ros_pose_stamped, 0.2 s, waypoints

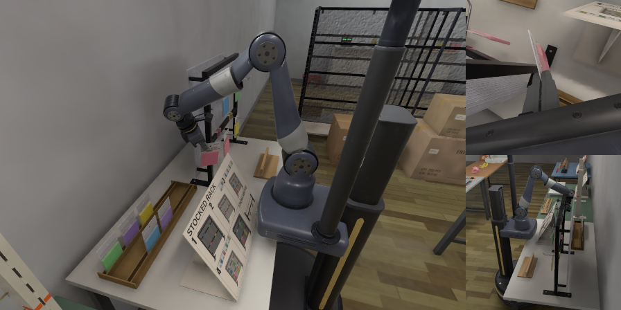R 428 -22 288, -24 -46 -86, -63 75 -22, 1. Base. Camera 87 706 749, 25 -81 -53, -95 -30 1
pose: {position: {x: 0.4280, y: -0.0218, z: 0.2884}, orientation: {x: 0.304, y: -0.915, z: 0.186, w: 0.190}}
gripper: {position: 0.0007}
base: {forward: 0.0000, left: 0.0000, turn_left: 0.000}

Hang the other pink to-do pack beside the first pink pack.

pose: {position: {x: 0.3265, y: -0.1678, z: 0.2675}, orientation: {x: 0.576, y: -0.716, z: 0.247, w: 0.307}}
gripper: {position: 0.0000}
base: {forward: 0.0004, left: 0.0004, turn_left: 0.000}
